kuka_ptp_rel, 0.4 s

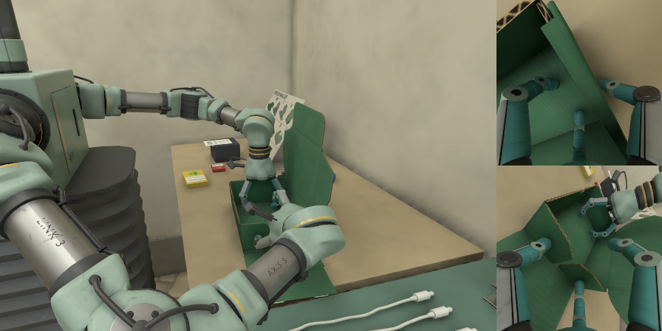R joints 44 48 -47 91 -82 71 154, 520 -151 71, 11 89 -44, 89 11 45, 96, tips 0 -56 147, 48 28 147, -48 28 147. L joints 82 18 -93 81 -129 101 116, 547 67 15, 1 2 -100, 11 99 2, 66, tips 0 41 144, 36 -21 143, -35 -19 144. Torso joints 312. Base. Camera 287 -734 441, 26 90 -34, 96 -28 -3

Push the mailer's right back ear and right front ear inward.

R: PTP_REL {A1 1.57, A2 -5.72, A3 -0.64, A4 -1.25, A5 -4.79, A6 -1.25, A7 4.65}
R: GRIP(96.0)
L: PTP_REL {A1 -0.16, A2 -0.04, A3 -0.03, A4 -0.08, A5 -0.08, A6 -0.14, A7 0.04}
L: GRIP(65.0)
SET_torso({t1 1.7})
